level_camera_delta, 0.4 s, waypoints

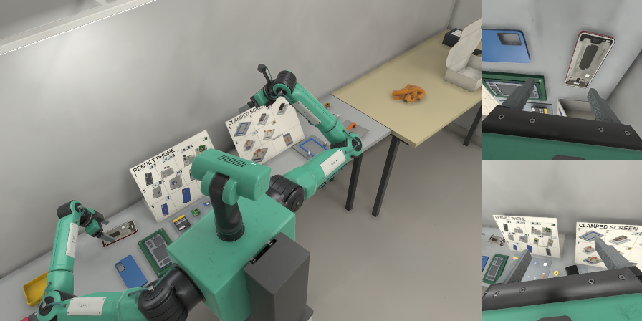R -45 882 1197, -63 65 43, 59 5 80, 110. L -677 1245 870, 33 93 18, -48 0 88, 93. Base. Camera 1357, -7 71 70, 100 9 0

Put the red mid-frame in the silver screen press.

R500500500500500500500 L465556546500500500500 B500500500
